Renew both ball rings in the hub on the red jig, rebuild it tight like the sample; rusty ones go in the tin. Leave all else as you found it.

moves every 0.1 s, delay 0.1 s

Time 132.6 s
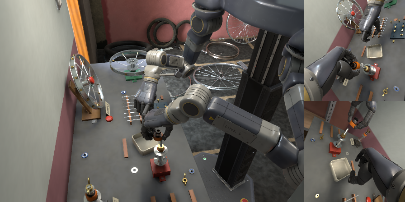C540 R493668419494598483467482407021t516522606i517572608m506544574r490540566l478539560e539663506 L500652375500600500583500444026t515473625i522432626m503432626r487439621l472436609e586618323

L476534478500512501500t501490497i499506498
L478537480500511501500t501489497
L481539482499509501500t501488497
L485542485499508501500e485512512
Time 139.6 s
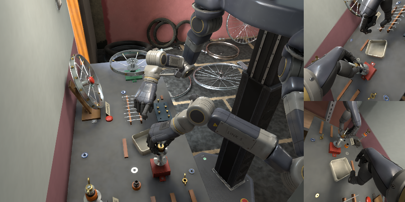C540 R493668419494598483467482407021t516522606i517572608m506544574r490540566l478539560e539663506 L505667379500600500597500475011t522466624i521440626m503440625r487445622l472443609e593631327

Lt500502500i499498500m500498500r500497500l500497500
Lt500503500i499497500m500496500r500496500l500496500
Lt500503500i499496500m500495500r500495500l500495500
L501499500t496505500i500495499m500495500r500490500l500492500
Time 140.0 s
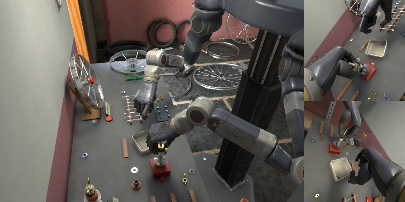C540 R493668419494598483467482407021t516522606i517572608m506544574r490540566l478539560e539663506 L505667379500600500597500475018t522470624i520436626m503436625r487441622l472439609e593631327

Lt495504500i501497499m501497500l500492500
Lt495502501l500494500
hold
L501500501500501500500t498500500
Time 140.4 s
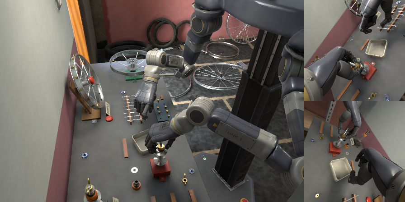C540 R493668419494598483467482407021t516522606i517572608m506544574r490540566l478539560e539663506 L505667379500600500597500475025t517473624i521433625m504433625r487433622l472431609e593630327

L501500501500507500500
L501500500500515500500
L501500499500526500500
L500499500500536500500
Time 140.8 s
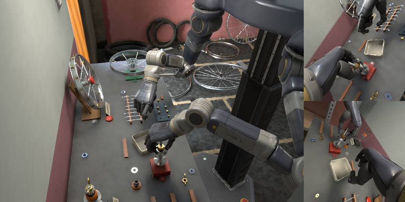C540 R493668419494598483467482407021t516522606i517572608m506544574r490540566l478539560e539663506 L506667379500600500591500459025t516473624i521433625m504433625r487432622l472431609e593628325

L500499500500540500500
L500499500500539501500
L501499501501531501500
L501499501500522500500t499497500i500503500m500504500r500504500l500504500e485494502
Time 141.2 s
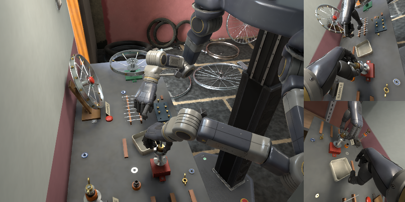C540 R493668419494598483467482407021t516522606i517572608m506544574r490540566l478539560e539663506 L505667379500600500552500414025t516473624i521433625m504433625r487432622l472431609e587625325

L501499501500511500500t499496500m500505500r500505500l500505500
Lt500496500i500503500m500505500r500505500l500505500
L501500501500500500500t500499500i500504500m500505500r500505500l500506500
Lt500501500m500505500r500505500l500506500
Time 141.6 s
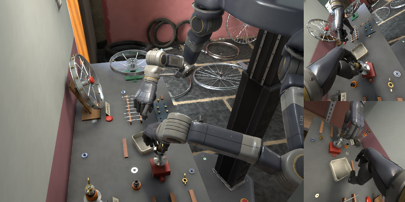C540 R493668419494598483467482407021t516522606i517572608m506544574r490540566l478539560e539663506 L505667379500600500543500410018t515471624i521436625m504439625r487438622l472437609e585624326

Li500504500m500505500r500505500l500506500
Lt501493498i500502499m500501499l500502500
Lt502479494i499507498m500503498
Lt504468487i499513495m500506496
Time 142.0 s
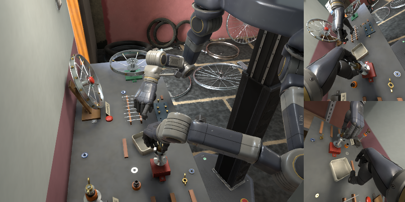C540 R493668419494598483467482407021t516522606i517572608m506544574r490540566l478539560e539663506 L505667379500600500543500410015t515470624i521438625m504441625r487443622l472441609e584624326

Lt504467486i499516494m501508496
L501499501500498500500i499518493m501510495r500501500l500501500
L501499502500488500500t504470487m501510496
L502500502500477500500
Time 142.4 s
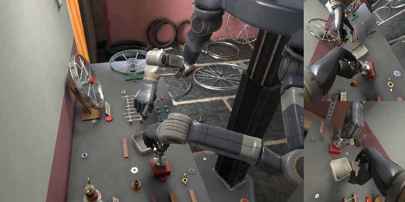C540 R493668418494598483467482407021t516522606i517572608m506544574r490540566l478539560e539663506 L505667378500600500550500413013t514467624i521438625m504441625r487444622l472442609e586624325

L502499502500472500500
L501500501500471500500e512499497
L500500501500471500500
L501500501499471500500
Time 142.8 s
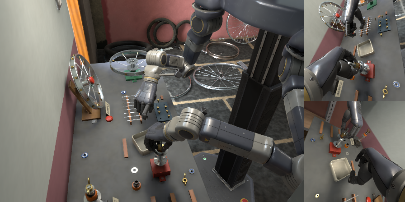C540 R493668419494598483467482407021t516522606i517572608m506544574r490540566l478539560e539663506 L505667379500600500581500442013t513467623i521438625m504440626r487444622l472442609e592625324

L501500501499471500500
L500499501500473500500
L500499501501483500500t507470487m501511495
L500499501500494500500
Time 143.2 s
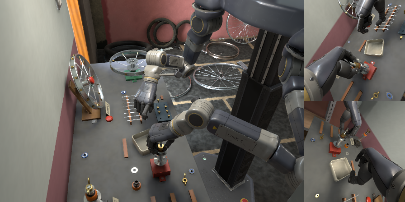C540 R493668419494598483467482407021t516522606i517572608m506544574r490540566l478539560e539663506 L506667379499600500596500473013t513467623i521438625m504441626r487444622l472442609e593628325

hold
hold
Lt505477491i499514495m500508496
Lt502492498i500505499m500503499
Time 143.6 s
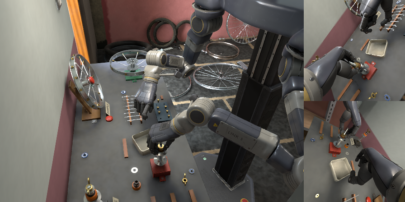C540 R493668419494598483467482407021t516522606i517572608m506544574r490540566l478539560e539663506 L505667379500600500597500475013t514467624i521438625m504441626r487444622l472442609e593628325

Lt500501500i500499500m500499500r500499500l500499500
Lt500502500i500498500m500497500r500497500l500497500
Lt500502500i500497500m500496500r500496500l500496500
Lt500503500i500496500m500495500r500495500l500495500
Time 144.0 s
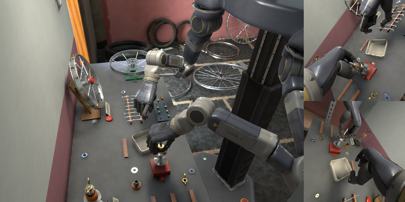C540 R493668419494598483467482407021t516522606i517572608m506544574r490540566l478539560e539663506 L505667379500600500597500475019t513471624i521435625m504438625r487442622l472440609e593628325

L501500501t501504500m500495500r500491500l500492500
Lt501503500i500499500l500492500
L501500500500501500500t501500500i500501500l501495500
L498500495500507500500r500499500
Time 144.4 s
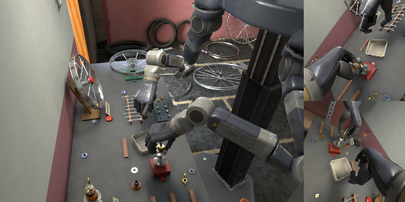C540 R493668419494598483467482407021t516522606i517572608m506544574r490540566l478539560e539663506 L505667379500600500597500474026t514474624i521433625m504433625r487433622l472431609e593628325

L495500489500514499500
L493500486500517500500
L493499490500516500500e496490496
L496499506500509500500e491493499
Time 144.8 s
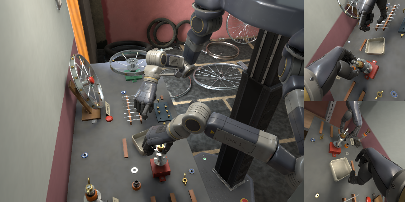C540 R493668419494598483467482407021t516522606i517572608m506544574r490540566l478539560e539663506 L503667374500600500590500456024t514473624i521434625m504433625r487433622l473431609e592624324

L500499524e487499502
L511499533e493504503
L522499533e501505502
L524499520t508492500
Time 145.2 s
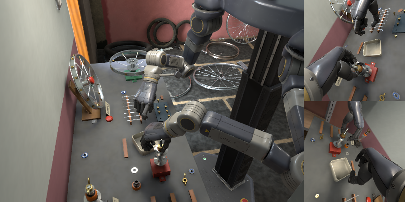C540 R493668418494598483467482407021t516522606i517572608m506544574r490540566l478539560e539663506 L505667383501600500587499451029t511478625i521434625m504433625r487433622l473431609e590624324

L519500498500500500500t503497500
L506500478t501499500
L492500467
L481500468r500505499
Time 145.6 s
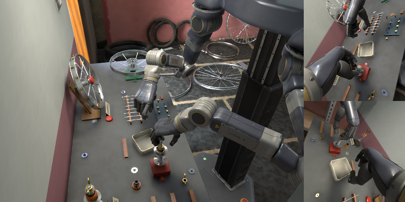C540 R493668419494598483467482407021t516522606i517572608m506544574r490540566l478539560e539663506 L509666380500600500587500450027t516472624i521434625m504427627r487431622l473431609e596624323

L477500478m500507498
L483500499e483495501
L495499522m500501500e484498502
L511499533e491502503
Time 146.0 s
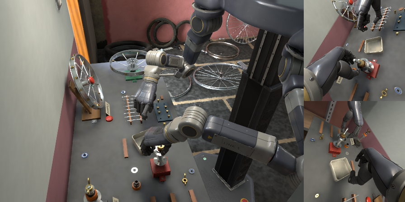C540 R493668418494598483467482407021t516522606i517572608m506544574r490540566l478539560e539663506 L502667376501600500587500451023t516472624i521433625m504434625r487433622l473431609e590623324

L522499534t502499500e501505502
L524499520t506493500e510505500
L519499498t502497500e518502497
L505499478t500499500e517497495
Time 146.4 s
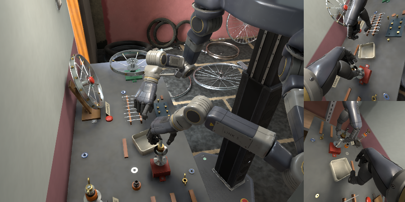C540 R493668419494598483467482407021t516522606i517572608m506544574r490540566l478539560e539663506 L510667386500600500587500451024t515473625i521434625m504434625r487433622l473431609e593624324

L491500467e510494495
L481501468
L477501478m500507498
L484500500
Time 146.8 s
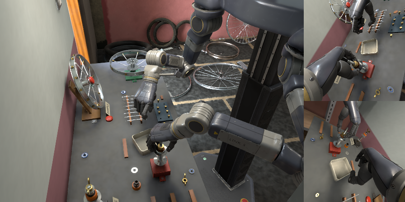C540 R493668419494598483467482407021t516522606i517572608m506544574r490540566l478539560e539663506 L504667374501600500587499451024t515472625i521432626m504433625r487433622l473431609e593623323

L495499522m500501500
L510498533m500499500
L522498533m500499500e500503501
L524499520t507493499e510502498
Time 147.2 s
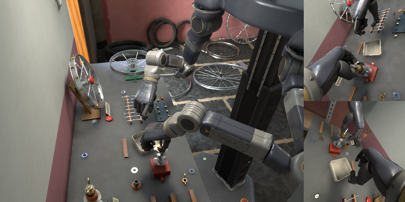C540 R493668418494598483467482407021t516522606i517572608m506544574r490540566l478539560e539663506 L505666383501600500587499451029t511478625i521434625m504434625r487433622l473431609e590624324

L519500498e518500496
L505500478t501499500
L491500467t500501500
L481500468
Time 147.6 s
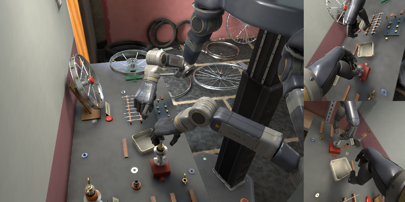C540 R493668419494598483467482407021t516522606i517572608m506544574r490540566l478539560e539663506 L510666381500600500587500450025t516472624i521434625m505429626r487430622l473431609e595623323

L477500476m499507498
L485500487i499505499
L495499497m500501500
hold
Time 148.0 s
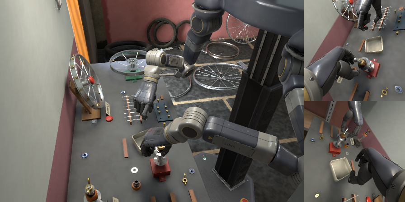C540 R493668418494598483467482407021t516522606i517572608m506544574r490540566l478539560e539663506 L502667373501600500587500451024t515473624i521434625m504434625r487433622l473431609e592622323

hold
L500499514i500499500e493498501
L500499527e487498502
L510499533e491502503
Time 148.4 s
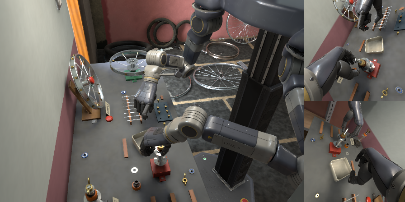C540 R493668418494598483467482407021t516522606i517572608m506544574r490540566l478539560e539663506 L502666377500600500587500451024t515473624i521434625m504434625r487433622l473431609e589621323

L521499533t502497500e499505502
L525499520t506492500e510504499
L520499498
L506500478t500499500
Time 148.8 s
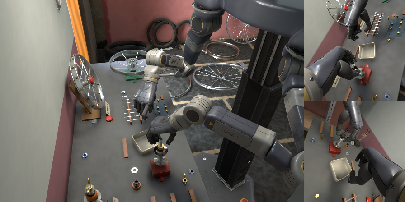C540 R493668419494598483467482407021t516522606i517572608m506544574r490540566l478539560e539663506 L511666385500600500587500451023t516472625i521433625m504434625r487432622l473431609e593623323

L491500466
L480501467
L477501478
L484500500i499505499e483496502
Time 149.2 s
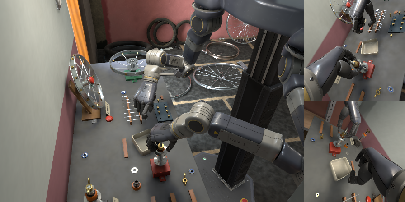C540 R493668419494598483467482407021t516522606i517572608m506544574r490540566l478539560e539663506 L504666374501600500587500451024t515472624i521432625m504433625r487433622l473431609e593622322

L495499522i500502500e484497502
L510498533e491501502
L522498534t502499500e500505502
L524499521t507493499e509505500
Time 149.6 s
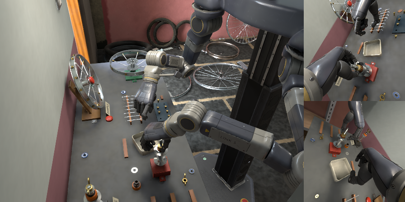C540 R493668418494598483467482407021t516522606i517572608m506544574r490540566l478539560e539663506 L506666385500600500587500451026t513475625i521434625m504434625r487433622l473431609e589622323

L519500498e517501497
L506500477t500499500
L491499466
L480500468
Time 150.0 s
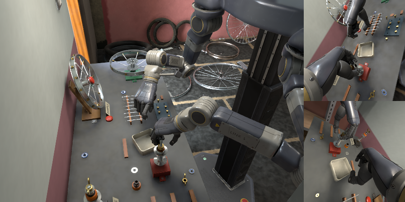C540 R493668419494598483467482407021t516522606i517572608m506544574r490540566l478539560e539663506 L510666382500600501587500450025t515472624i521434625m504430626r487429622l473431609e595621322

L477501478
L484500500e483496502
L496499522e484498503
L510499533e491502503
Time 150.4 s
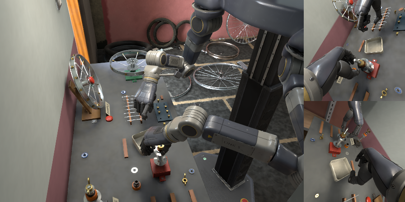C540 R493668418494598483467482407021t516522606i517572608m506544574r490540566l478539560e539663506 L502666378501600500587499451025t513474625i521434625m504434625r487433622l473431609e589620323

L522499534e500504501
L524499521t507493499
L519499498
L505500477t501500500
